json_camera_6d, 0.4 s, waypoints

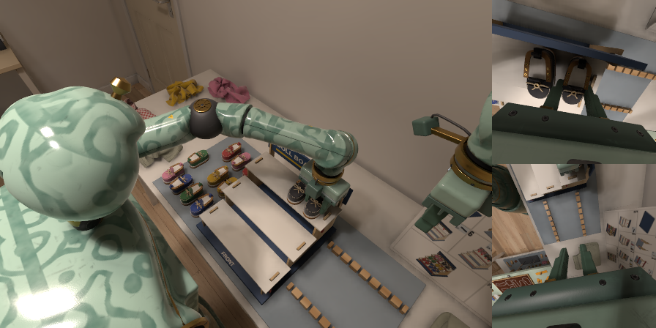R 297 87 430, 2 65 76, 75 -51 41, 23. L 187 104 708, 2 65 76, 65 57 -50, 39. Base. Camera 799, -2 -65 -76
{"right": {"position": [0.297, 0.087, 0.430], "rotation": [-0.656, -0.564, 0.501, 0.754, -0.510, 0.414], "gripper": 0.023}, "left": {"position": [0.187, 0.104, 0.708], "rotation": [0.756, -0.506, 0.415, 0.654, 0.566, -0.502], "gripper": 0.039}, "base": [0.000, 0.000, 0.000]}

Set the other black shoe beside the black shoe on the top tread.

{"right": {"position": [0.297, 0.087, 0.430], "rotation": [-0.656, -0.564, 0.501, 0.754, -0.510, 0.414], "gripper": 0.023}, "left": {"position": [0.187, 0.105, 0.709], "rotation": [0.756, -0.507, 0.414, 0.654, 0.565, -0.503], "gripper": 0.050}, "base": [0.000, 0.000, 0.000]}
